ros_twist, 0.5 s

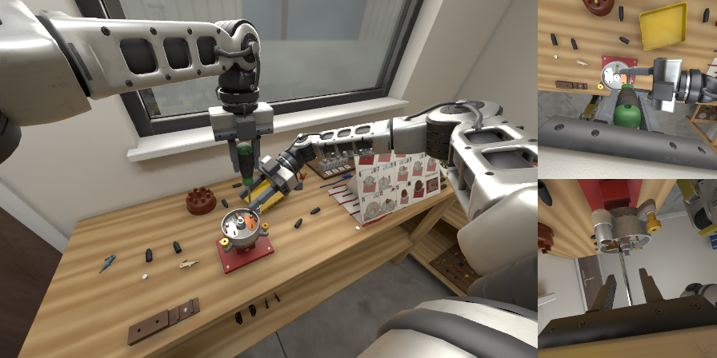R 436 -140 181, -14 89 -43, -99 -15 1, 40. L 439 -144 287, 0 0 -100, -14 -99 0, 33. Base. Head -27 38. Camera 117 -39 506, 71 -35 -61, -45 -89 0

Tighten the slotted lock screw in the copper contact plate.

right_twist: {linear: {x: 0.000, y: 0.000, z: 0.000}, angular: {x: 0.02, y: -0.01, z: 0.00}}
right_gripper: {position: 0.007}
left_twist: {linear: {x: 0.000, y: 0.000, z: -0.010}, angular: {x: 0.00, y: 0.00, z: -0.37}}
left_gripper: {position: 0.023}
cmd_vel: {linear: {x: 0.000, y: 0.000}, angular: {z: 0.000}}
head: {pan: 0.00, tilt: 0.00}
